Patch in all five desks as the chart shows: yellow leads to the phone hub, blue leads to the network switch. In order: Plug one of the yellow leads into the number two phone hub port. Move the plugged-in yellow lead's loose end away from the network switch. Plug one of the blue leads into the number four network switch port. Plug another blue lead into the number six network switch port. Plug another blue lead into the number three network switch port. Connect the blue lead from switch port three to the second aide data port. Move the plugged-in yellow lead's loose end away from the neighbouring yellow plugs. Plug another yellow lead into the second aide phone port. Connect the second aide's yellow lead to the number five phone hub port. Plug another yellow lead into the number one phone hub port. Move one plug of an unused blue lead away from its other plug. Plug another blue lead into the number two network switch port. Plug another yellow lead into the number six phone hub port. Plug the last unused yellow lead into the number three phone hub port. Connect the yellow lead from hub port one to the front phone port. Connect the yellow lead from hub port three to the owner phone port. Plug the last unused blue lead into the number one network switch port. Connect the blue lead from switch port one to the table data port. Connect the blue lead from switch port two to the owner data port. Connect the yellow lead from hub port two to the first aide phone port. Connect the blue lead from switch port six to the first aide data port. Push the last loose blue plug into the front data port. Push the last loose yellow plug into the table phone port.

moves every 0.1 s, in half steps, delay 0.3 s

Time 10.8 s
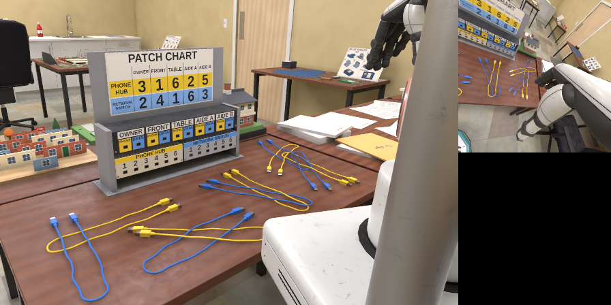C520 R597521461499600500472500596136t521485675i530648677m506649678r482650673l460647646e565434343

hold
Ri499500500m500497500
Ri497500500m500473498r500485502l500497502
Ri494500500m501437479r501441491l502469509
Ri493500499m502423446r502416458l509424494
Rm503443439r503428424l511413455
Rm502476455r501466433l506444432
Rm501495482r501493464l502483451
R500500500m500498491r501500491l501500480
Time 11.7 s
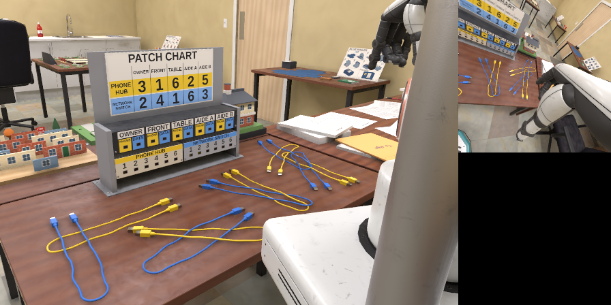C520 R597521461499600500472500596100t521484675i523644678m507567629r484563632l468571640e565434343

Rm500500494r501500497l501502494
B504498500
Rl500501496 B515495500
Rm500500499 B528490500
B540485500
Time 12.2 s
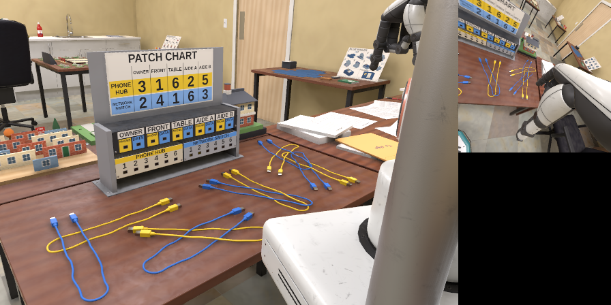C520 R597521461499600500472500596097t521484675i522643678m508562606r486557594l470555587e565434343

B549481500
B553480500
B554480500
B549482499
B540485499
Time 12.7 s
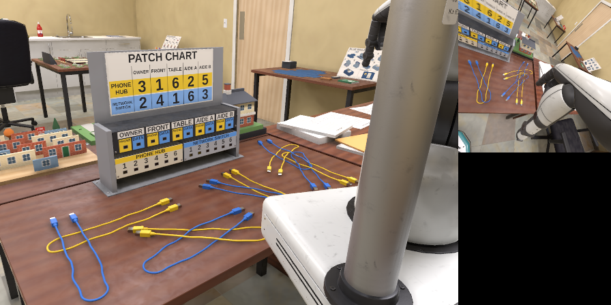C520 R599521485499600500472500596097t521484675i522643678m509562605r486557594l469555585e567434367

B527490500
B514495500
hold
hold
hold
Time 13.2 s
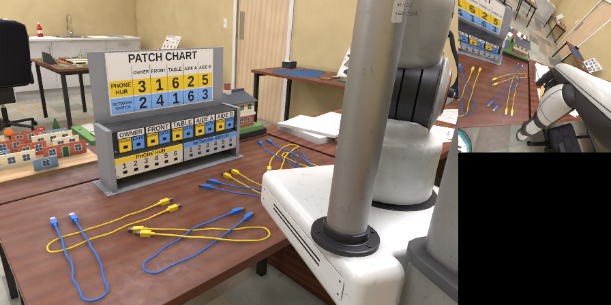C520 R601521506499600499472501596097t521484675i522643678m509562605r486557594l469555585e568434387

hold
hold
hold
R498500500i499501500
R486508507t500506501i499496500
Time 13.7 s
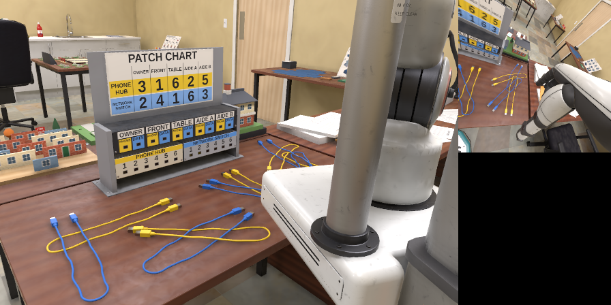C520 R601521505499600500472500596097t521484675i522643678m509562605r486557594l469555585e568434387

R471516516t500511501i500490500
R455528524500504500500t500514501i500488500
R438538532500510502500t500513501i500489500
R422548540501516504500t500513500i500488500
R414552547501520504500t500512500i500488500
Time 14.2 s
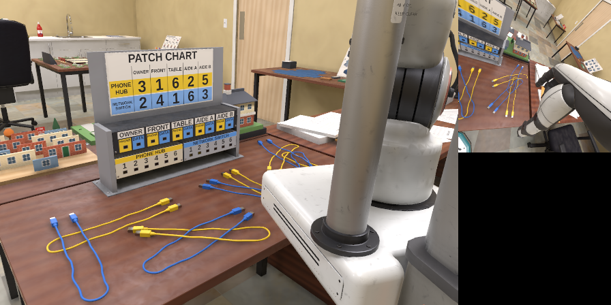C520 R595525508499600499473501596082t522495676i522633678m509562605r486557594l469555585e569434388

R414552547501522504500t500510500i500489500
R417550543503524505500t500511500i500489500
R424544539505524505500t500510500i500488500
R434538533505520505500t500510500i500488500
R441534531503518505500t500510500i500488500
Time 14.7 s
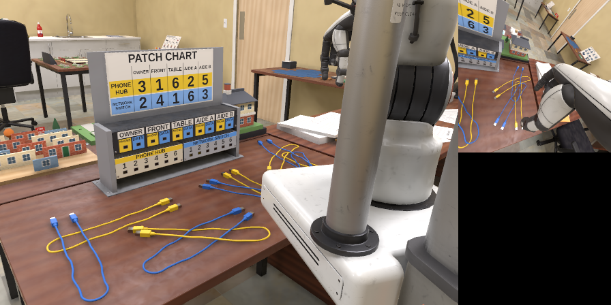C520 R571540522495600498495502600052t522514677i521614678m509562605r486557594l470555585e572433396

R441534529503520505500t500510500i500489500
R444532527503520503500t500510500i500494500
R446530526503518503500t500510500i500496500
R449530524503518505500t500505499i500492498r500501499l501500499
R449536522501520504500t500501500i500498500r500501500l501500500
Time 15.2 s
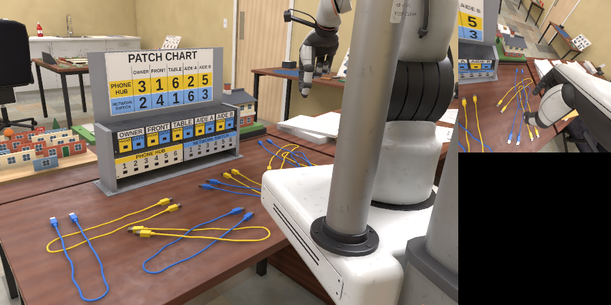C520 R557549529493600500512501599031t522528677i522599678m509562605r486557594l470555585e570434407

R447538522501520504500t500501500i500499500
R448540520503520505500t501516497i501487497m500500498r500500498l500501498
R445546515503522505500t500502500i499501500m500500501r500500501l500501500
R440558510503526505500t500506499i500495499m500500499r500500499l500500499
R437568505503528505500t499493502i499508502m500500501r500500501l500499501
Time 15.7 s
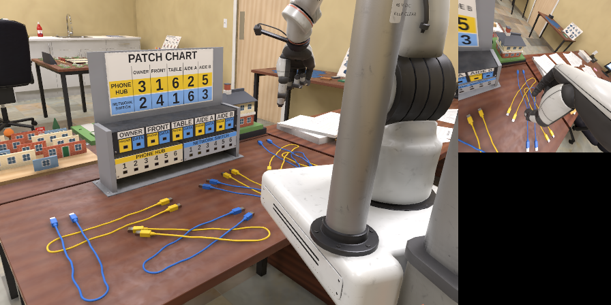C520 R541560537489599503532500595014t522541675i523589677m509562604r486557593l470556584e565438419

R435580494503530505500
R434590484503530505500i499505501m500500501r500500501
R437594478505528505500t500499500
R440598475505528505500
R443600473503526505500
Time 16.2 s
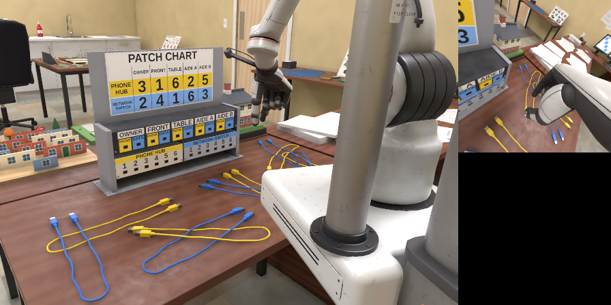C520 R523582537487599509556500583022t521536677i522596678m509562605r486557594l469555585e552446434

R448596477503520503500
R465584483501514502500
R482568489501508502500
R495548495501504502500
R500530498
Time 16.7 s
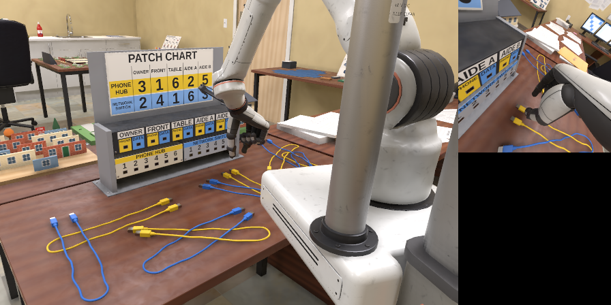C520 R510608532487598514571499571022t521536677i522596678m509562606r486557594l469555585e534461446

R502512499
hold
hold
hold
hold
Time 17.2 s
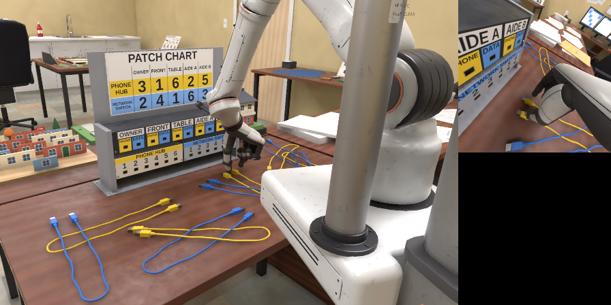C520 R509614532486598515571499570022t521536677i522596678m509562606r486557594l469555585e531467449

hold
R504496499
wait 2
Rt500501500i500499500
R504500501500502500500t500502500i500498500
R505502503500504500500m500500499r500500499l501501499
R507504504500504500500t500503500i500497500m500499500r499500500l501500500
R507504506500506500500t500502500m500500499r500500499
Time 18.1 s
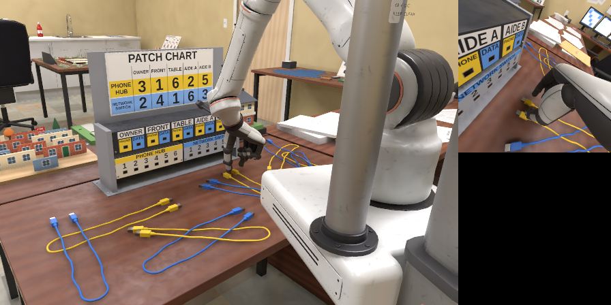C520 R510614532486598515571499570021t521537677i522596678m509562606r486557594l469555585e531466449

R507504506500506500500t500501500m500500501r500500501
R507506506500504500500t500501500
R509506504500506500500
R507504504
R503506503
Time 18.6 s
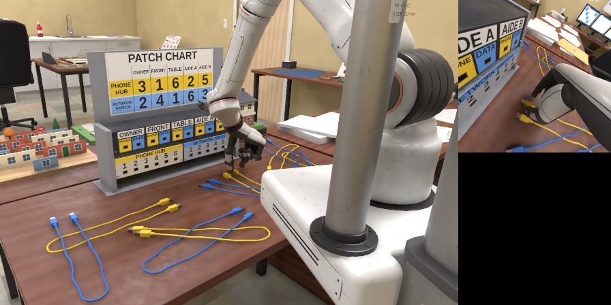C520 R511615534487598515575500566017t521539677i522593678m509562605r486557594l470555585e531469451

R502508500
R502508499
R502508499
R502508499
R502508499
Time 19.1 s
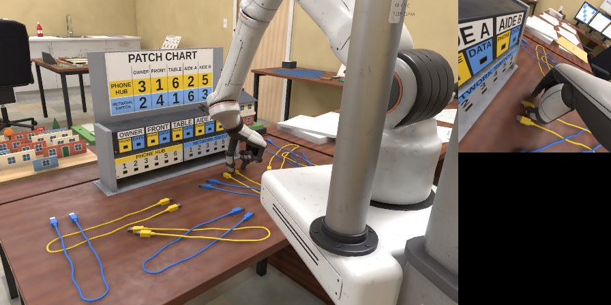C520 R512618535488598515576500565016t522540677i522593678m509562606r486557594l470555585e530470453

R502498499i499500500
hold
hold
hold
hold
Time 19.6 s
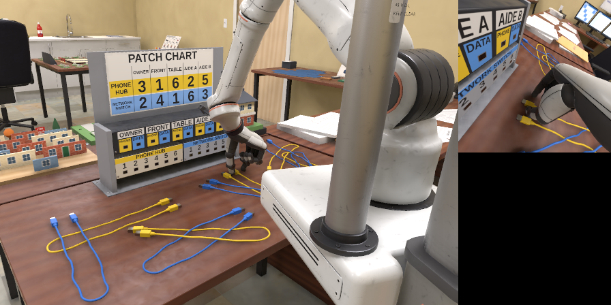C520 R512618535487598515576500565016t521540677i521593678m509562606r486557594l470555585e530471453

hold
R497500497t500504500i500495500
R493500496500502500500t500505500i501494500
R493502496t500505500i501493500
R497506497t500505500i501493500
Rt500504500i500494500
Rt501505500i501493500
R500508498500502500500t501505500i501491499
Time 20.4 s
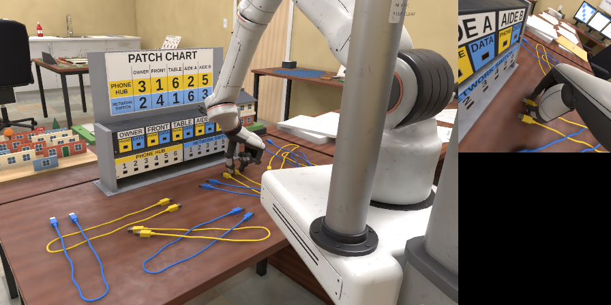C520 R511618534488598516577499564008t521545677i522587679m509562606r486557594l470555585e529471453

R499510496500506502500t500505500i501491499
R499512496t500500499
R499514496t500505498i501490497m500500499r500500499l500501499
R500516494t501510497i502486495m500500495r500500496l501501497
Rt502515496i503483494l501501496
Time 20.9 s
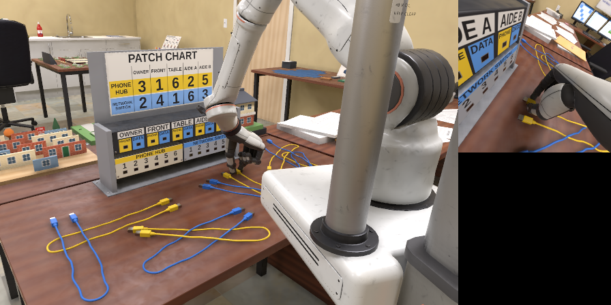C520 R511618535488598517579499561001t521550677i522583680m509562606r486557594l470555585e529472453

Ri503483494m500500495r500500496l501501496
Ri503482494m500500495r500500496l501501496
R498512493t502517494i504478492r500500496
R498504493t503528489i506467486m500500496r500501496l500501497
R497492495t505537484i508459480m500500496r500501496l500500497
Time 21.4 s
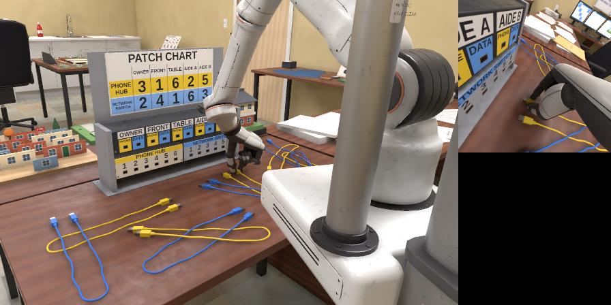C520 R511618535489598517579498561000t521552676i523582679m509562600r486557589l470556580e529472453

R499478498i508459480m500500496r500501496l500501497
R502468499t504535485i507462482m500500496r500501496l500501497
R502476499t504528489i506468486m500500496r499501496l500501497
Rt503520493i505475491m500501496r499501496l500501497
Rt502516495i503479492m500501496r499501497
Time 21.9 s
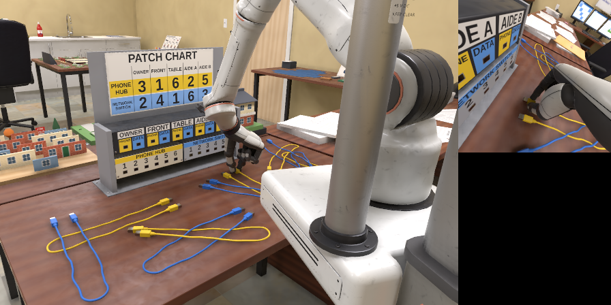C520 R510615534488598516579500562000t521552676i523581679m509562593r486558583l470558575e530469451

Rm500501497r500502499l500501499
Rm500501499r500502499
Rt503518494r500502500
hold
R501490496
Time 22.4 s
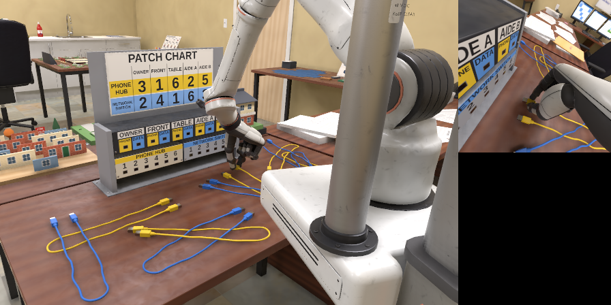C520 R510614534488598516579500562000t520551676i523580679m509564588r486560579l469559572e530469451

R496476493
R482466481
R464464462
R448462446t504521493i504479492
R430458433500498500500t504525491i504475490
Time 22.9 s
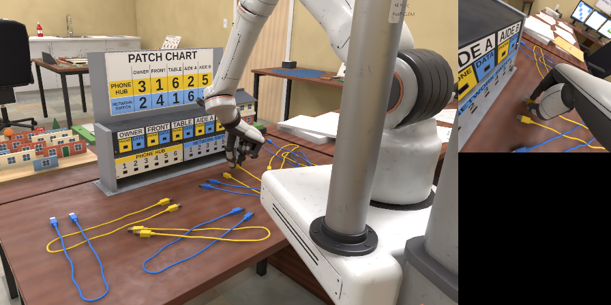C520 R508610532487598516579500562000t521551676i523580679m509564588r486561579l469560572e530466448

R422460425t505529489i505471488
R419462420498498500500t505532487i505468486
R419468420498498500500t506536485i507464483
R417472420498496500500t507539483i508461481
R417480418
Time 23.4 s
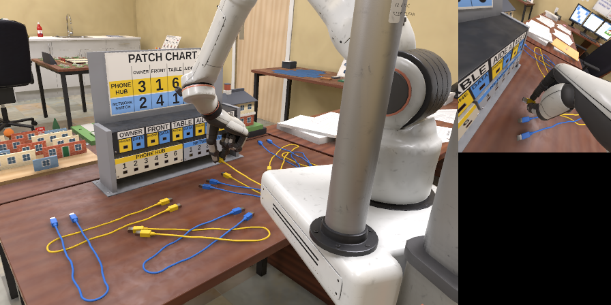C520 R489599514488598517578499562000t521551676i523580679m509564588r486561579l469560572e524459435

R414488417
R414494417498498501500
R413500419
R419506428500498502500
R432514450
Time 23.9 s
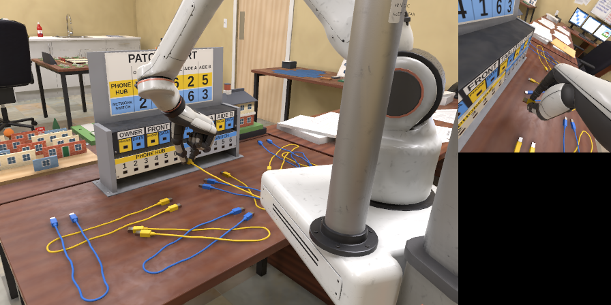C520 R468595494488598516577499564000t521552676i523580679m509564588r486561579l469560572e515460423

R450518475498498501500
R469520501
R487516511
R496508507t507537484i507463482
Rt506533487i506466485
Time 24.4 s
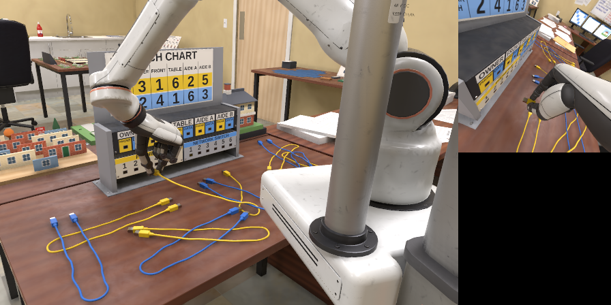C520 R449598480488598516576499564000t521552676i523580679m509564588r486561579l469560572e506468418

Rt506526490i505473489m500501499r499501498l500500499
Rt505519494i503480493r499502498
Rt504518494i501481493r500501499
R502498500t504517495i500481493m500499500l501500501
R495504511502504500500t504515495i501483494m500499501r500500501
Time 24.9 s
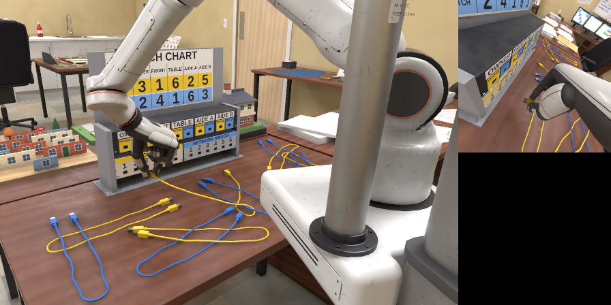C520 R448600481488598515576500565000t521552676i525580679m509565588r486561578l468560571e505469419

R486512523503508503500t504514496i502485495
R479520534503512503500t504514496i502486495
R476522539505516503500t503513496
R476516537505514503500t504515495i503485495
R478508532503508503500t504517494i503483494
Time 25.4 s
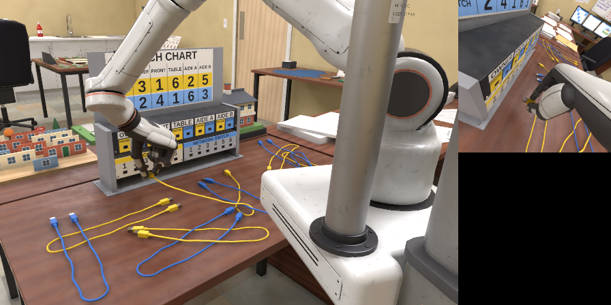C520 R445602486487598518580499560000t522551677i523581679m509564588r486562579l468560572e502474421

R484500523t503519494i503481493
R490498514
R494498507t502511497i501488496
hold
hold
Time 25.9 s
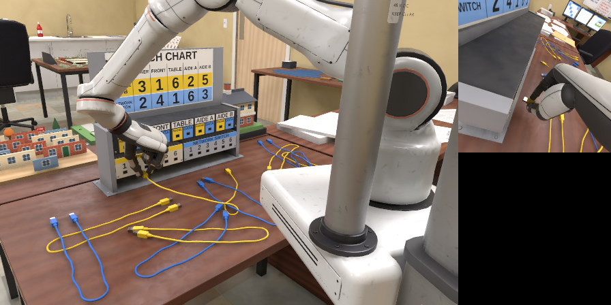C520 R440605494488597521584499554000t522551676i523581679m509564588r486562579l468560572e498483425

hold
R495496503502490500500
R489494510502484500500
R491494510500488502500t503513496i502487496
R496496507t503512497i502488497
